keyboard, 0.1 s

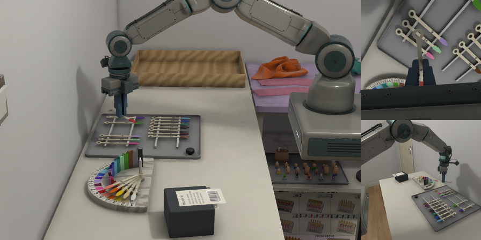R -183 686 1760, 0 100 1, 74 -1 67, 7. Base. Camera 806, 0 37 93, 100 0 0

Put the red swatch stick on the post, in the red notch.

> d3 s26 e9 x7
